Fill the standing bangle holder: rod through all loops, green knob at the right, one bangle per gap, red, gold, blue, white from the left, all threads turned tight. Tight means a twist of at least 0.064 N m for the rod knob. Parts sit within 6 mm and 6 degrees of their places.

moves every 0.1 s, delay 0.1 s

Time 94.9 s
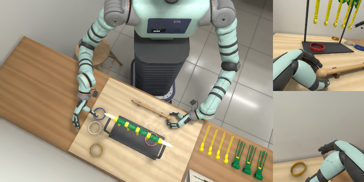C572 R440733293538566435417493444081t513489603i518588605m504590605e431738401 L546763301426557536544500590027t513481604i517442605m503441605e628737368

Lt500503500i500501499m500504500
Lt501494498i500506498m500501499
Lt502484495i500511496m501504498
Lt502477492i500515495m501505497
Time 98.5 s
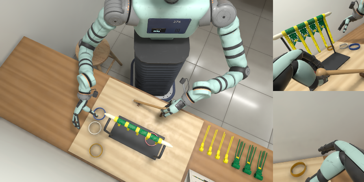C572 R440733293538566435417493444081t513489603i518588605m504590605e431738401 L535731307455589507559524577016t513476604i519448605m503446605e629723352

L483480510488507492500
L482481511489507491500
L481482512489508491500
L480483512490508491500
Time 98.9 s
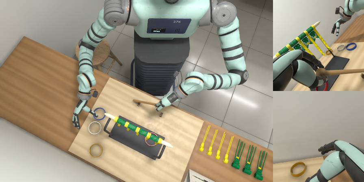C572 R440733293538566435417493444081t513489603i518588605m504590605e431738401 L527722310467594494570529566016t513476604i519448605m503446605e623716344

L480484512490508491500
L480485512490509491500
L479486512491509491500
L479488512491509491500
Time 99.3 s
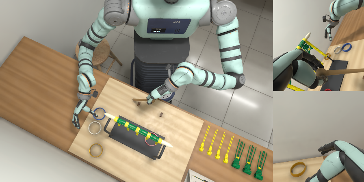C572 R440733292538566435417493444081t513489603i518588605m504590605e431738401 L517715315481596480583527550016t513476604i519448605m503446605e613708336

L479489513491509490500
L478489514492509490500
L477489514492509490500t504481493i498514495
L478491513493509490500
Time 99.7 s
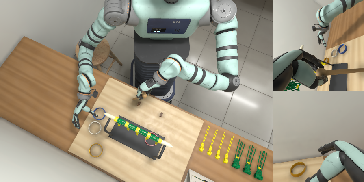C572 R440733292538566435417493444081t513489603i518588605m504590605e431738401 L509711319491595471591520536016t513476604i519448605m503446605e601699330

L479491513493509490500e470483497
L481490514494508491500
L484489514495507492500
L490488512496505494500
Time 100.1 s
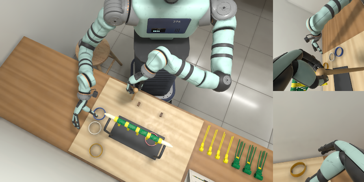C572 R440733292538566435417493444081t513489603i518588605m504590605e431738401 L498707325502592460598507521016t515476604i518447605m503447605e588690329

L494488510498502496500
L498490507499501498500t501481493
L500493505
hold
